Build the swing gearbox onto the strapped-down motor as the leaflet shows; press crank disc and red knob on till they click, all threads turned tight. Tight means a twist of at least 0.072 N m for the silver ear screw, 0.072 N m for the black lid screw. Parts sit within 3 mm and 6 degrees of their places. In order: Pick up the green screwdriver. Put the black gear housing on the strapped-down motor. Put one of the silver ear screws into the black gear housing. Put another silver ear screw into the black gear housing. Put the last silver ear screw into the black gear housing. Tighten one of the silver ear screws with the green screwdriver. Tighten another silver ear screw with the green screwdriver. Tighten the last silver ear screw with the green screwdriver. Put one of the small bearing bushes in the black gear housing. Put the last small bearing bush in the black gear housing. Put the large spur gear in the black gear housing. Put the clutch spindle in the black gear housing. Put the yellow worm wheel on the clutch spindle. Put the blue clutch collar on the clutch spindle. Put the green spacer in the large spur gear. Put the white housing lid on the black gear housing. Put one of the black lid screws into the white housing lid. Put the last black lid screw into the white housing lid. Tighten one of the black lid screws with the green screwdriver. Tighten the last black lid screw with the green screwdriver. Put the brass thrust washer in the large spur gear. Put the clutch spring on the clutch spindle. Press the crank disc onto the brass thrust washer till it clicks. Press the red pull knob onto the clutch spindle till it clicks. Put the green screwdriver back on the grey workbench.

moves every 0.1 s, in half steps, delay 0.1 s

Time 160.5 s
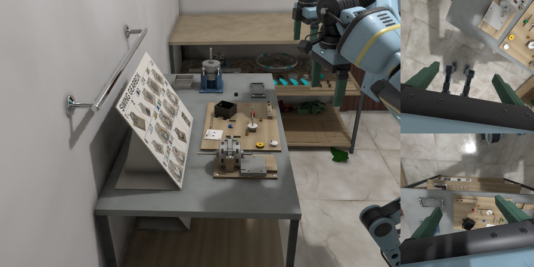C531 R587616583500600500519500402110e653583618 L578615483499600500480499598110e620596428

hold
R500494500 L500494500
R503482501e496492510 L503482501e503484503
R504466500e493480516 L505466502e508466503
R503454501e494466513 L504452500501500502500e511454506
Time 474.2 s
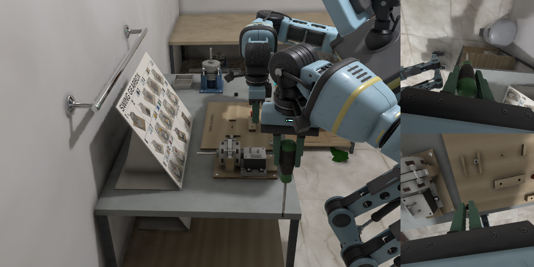C531 R540658525501600500510499600008e559603600 L542625424500600500402500522031e595595373

R468488403
R467486401498500501500
R468488405
R474504421
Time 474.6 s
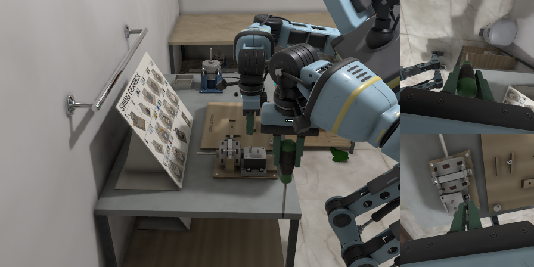C531 R533655506501600501509499600008e554602577 L542625424500600500402500522031e596595373

R481520445
R488536472
R494538492
R500526500
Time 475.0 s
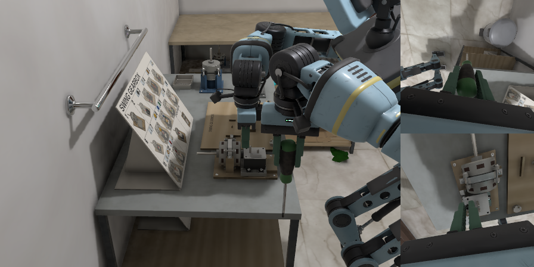C531 R529657491500600500509500600008e554604563 L542625424500600500402500522031e596595373

hold
hold
hold
R498502501
R498506501
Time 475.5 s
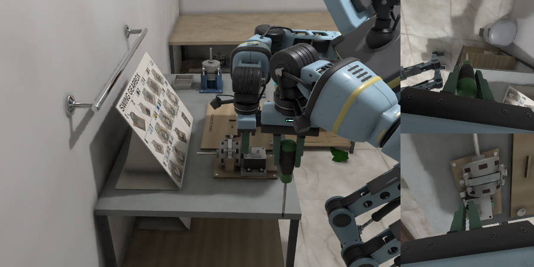C531 R528662490500600500509500600008e554606564 L542625424500600500402500522031e596595373

R500508503
R500506503
R500506503
R501508502
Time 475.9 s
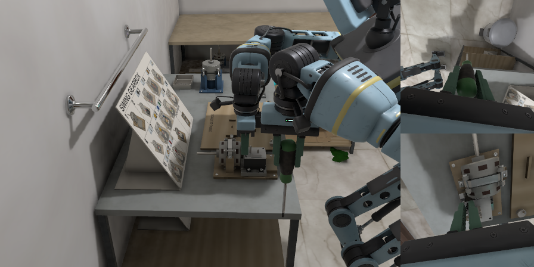C531 R528663491500600500509500600008e553607564 L542625424500600500402500522031e596595373

R500510500
R500510500
R500510500
R500510500
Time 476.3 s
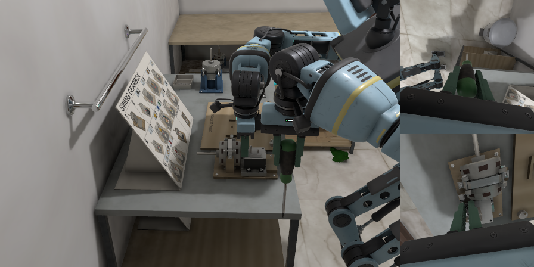C531 R528665491500600500509500600008e553608564 L542625424500600500402500522031e596595373

hold
R500506500
hold
R500500500
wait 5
R500500500500500500510
R500500500500500500507
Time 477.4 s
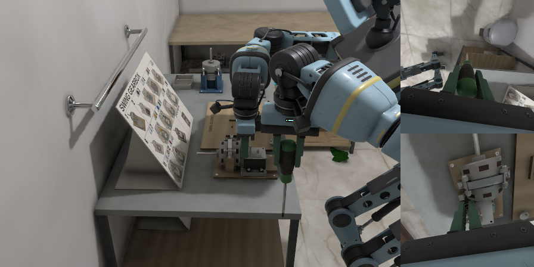C531 R528666491500600500509500600008e553608564 L542625424500600500402500522031e596595373

hold
R501484502
R501460504
R508454529
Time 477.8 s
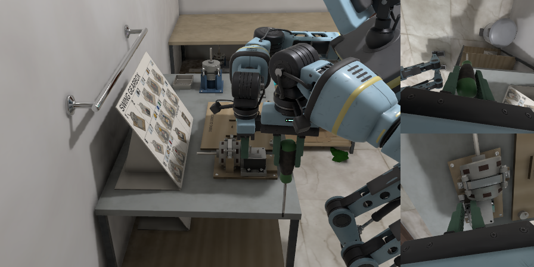C531 R528665491500600500509500600015e553608564 L542625424500600500402500522031e596595373

R521472566
R528492593500500500503
R531504600
R532508597
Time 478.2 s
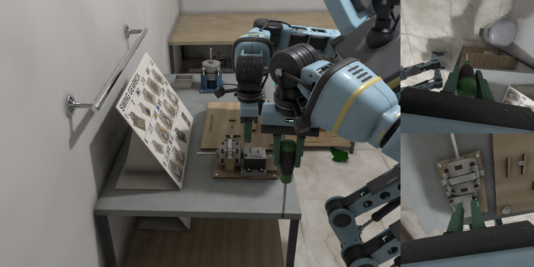C531 R532658503499600500509500600018e554604578 L542625424500600500402500522031e596595373

R532510597
R533510599
R533510599
R531510600e543504597
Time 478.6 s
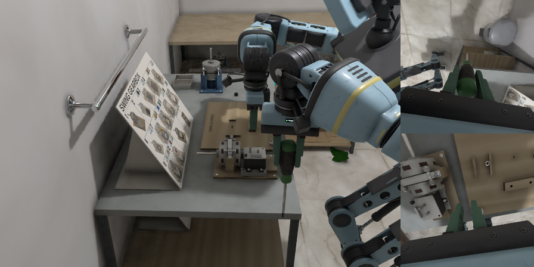C531 R538660522499600500509500600018e558605600 L542625424500600500402500522031e596595373

R531512600502502499500e549502590
R533510599e556508590
R532510597e561508584
R530510599
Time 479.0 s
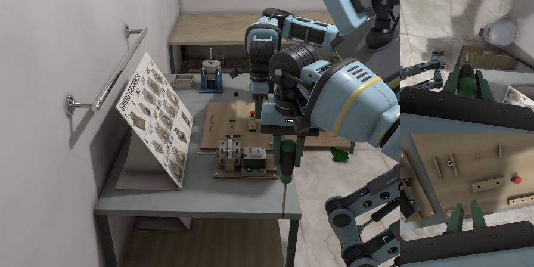C531 R546662546499600500510500600018e569607620 L542625424500600500402500522031e596595373

R530510599
R532510597
R532510597
R532510597499502498500
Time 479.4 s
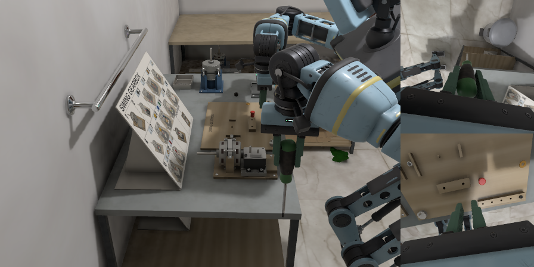C531 R552664567499600500510500600018e586610637 L542625424500600500402500522031e596595373

R530510599
R529510594
R529510590
R521518566
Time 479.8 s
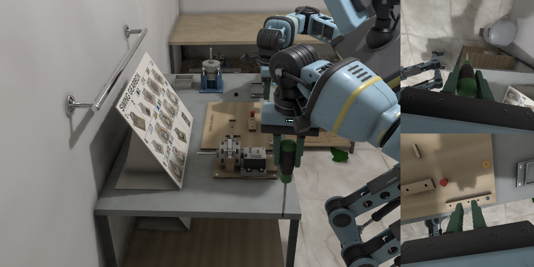C531 R559666588500600499511501599018e607613649 L542625424500600500402500522031e596595373

R512528538
R504524517
hold
R498502501
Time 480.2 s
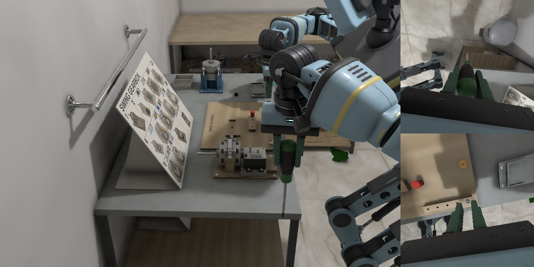C531 R562671598500600499510501599018e618615652 L542625424500600500402500522031e596595373

hold
hold
R500506500
R500518500
R500524500
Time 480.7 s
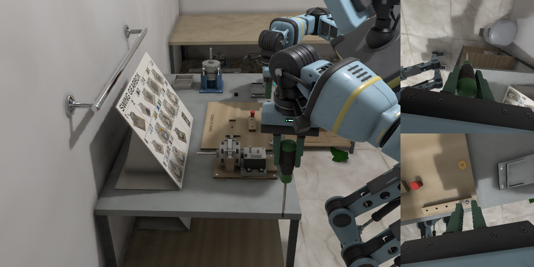C531 R562672598500600500511500599018e618616652 L542625424500600500402500522031e596595373

R500524500
R501516502
hold
hold
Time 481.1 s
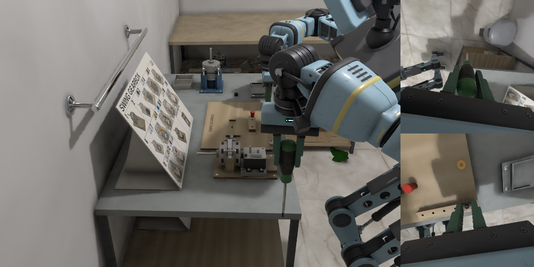C531 R562676599500600500510500599018e618617652 L542625424500600500402500522031e596595373

R499500498500500500482
hold
R500500500
hold
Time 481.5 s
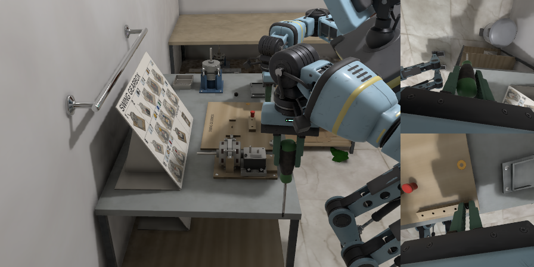C531 R562676598500600500510500599008e618617652 L542625424500600500402500522031e596595373

hold
hold
R500472500
R499446491
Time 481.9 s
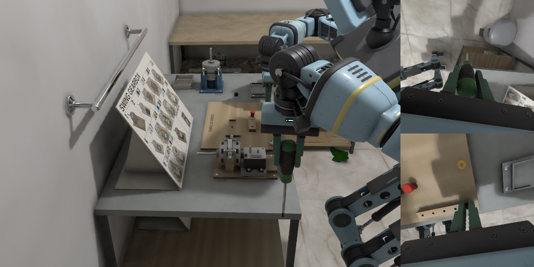C531 R562676598500600500510500599008e618617652 L542625424500600500402500522031e596595373

R492444457e459478490
R485458423e420472476
R480472402
R480482394
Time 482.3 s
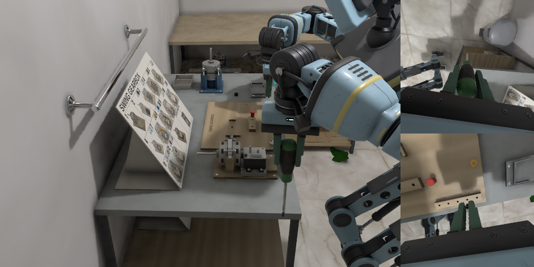C531 R560666590500600500511500599008e609613650 L542625424500600500402500522031e596595373

R480484394500498500500
R480486394
R480486394e409478429
R480486394
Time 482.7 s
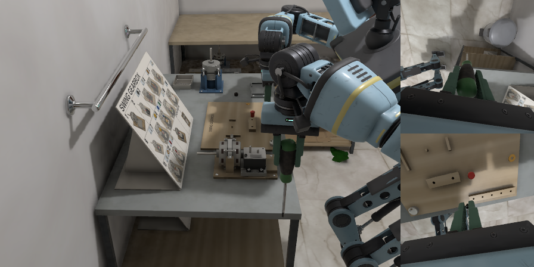C531 R556662567500600501510499600008e586609637 L542625424500600500402500522031e595595373

R479486393
R479486393
R480486394
R480484394e445482404
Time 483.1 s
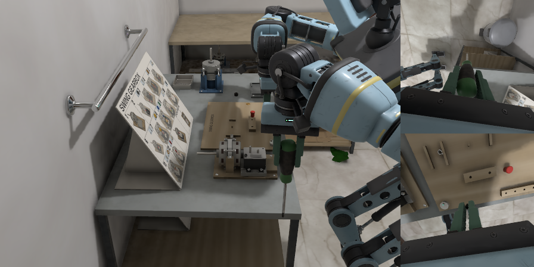C531 R551659544501600501510499600008e569605619 L542625424500600500402500522031e596595373

R479484393498498501500e456480402
R477486394e462486397
R479486393e468492395
R480488399e478488398
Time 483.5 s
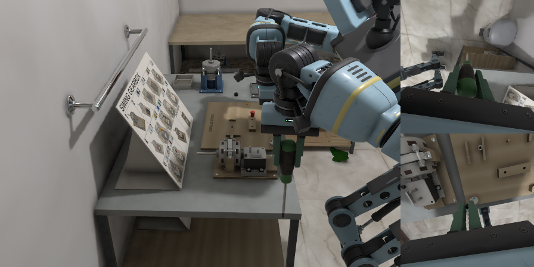C531 R547656520500600500509500600008e558602597 L542625424500600500402500522031e596595373

R484500414e485498415
R486518434
R492536464
R496540488
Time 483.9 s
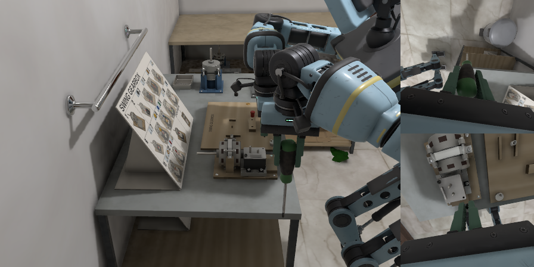C531 R543655503500600500509500600008e554601578 L542625424500600500402500522031e596595373

R498526501
hold
hold
hold
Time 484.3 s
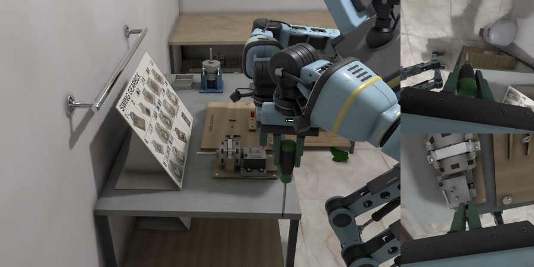C531 R543662500500600500509500600008e554605577 L542625424500600500402500522031e596595373

R501502502
R501504502
R500506503
R500506503
R501508502
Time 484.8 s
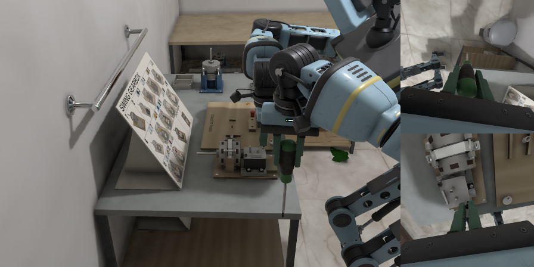C531 R543662500500600500509500600008e554605577 L542625424500600500402500522031e596595373

R501508502
R500508500
R500510500
R500512500
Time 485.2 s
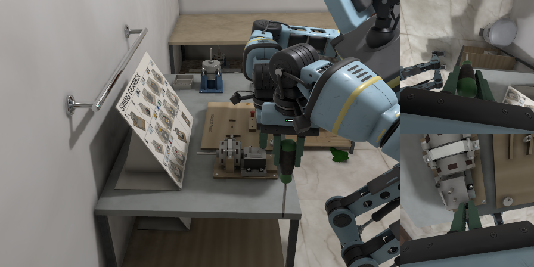C531 R543664501500600500509500600008e554606577 L542625424500600500402500522031e596595373

R500500500
hold
hold
hold
